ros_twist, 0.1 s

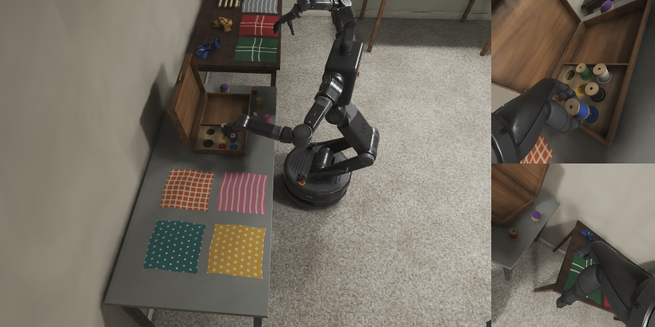R 420 -300 1123, 0 0 -100, 98 17 0, 96, tips 15 -12 123, 21 106 124, 4 106 125, -13 107 122, -28 104 102. L 481 493 914, -1 0 -100, -91 42 1, 29, tips 15 -23 124, 24 -68 125, 6 -67 126, -10 -43 56, -22 -42 51. Base. Camera -55 1702 2336, 22 -58 -78, -94 -34 -2

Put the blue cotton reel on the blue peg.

right_twist: {linear: {x: 0.000, y: 0.000, z: 0.000}, angular: {x: 0.00, y: 0.00, z: 0.00}}
right_gripper: {position: 0.096}
right_thumb: {thumb_x: 0.000, thumb_y: 0.000, thumb_z: 0.000}
right_index: {index_x: 0.000, index_y: 0.000, index_z: 0.000}
right_middle: {middle_x: 0.000, middle_y: 0.000, middle_z: 0.000}
right_ring: {ring_x: 0.000, ring_y: 0.000, ring_z: 0.000}
right_little: {little_x: 0.000, little_y: 0.000, little_z: 0.000}
left_twist: {linear: {x: -0.007, y: 0.007, z: -0.025}, angular: {x: 0.00, y: 0.00, z: 0.00}}
left_gripper: {position: 0.014}
left_thumb: {thumb_x: 0.000, thumb_y: 0.000, thumb_z: 0.000}
left_index: {index_x: 0.000, index_y: 0.000, index_z: 0.000}
left_middle: {middle_x: 0.000, middle_y: 0.000, middle_z: 0.000}
left_ring: {ring_x: 0.000, ring_y: 0.000, ring_z: 0.000}
left_little: {little_x: 0.000, little_y: 0.000, little_z: 0.000}
cmd_vel: {linear: {x: 0.000, y: 0.000}, angular: {z: 0.00}}
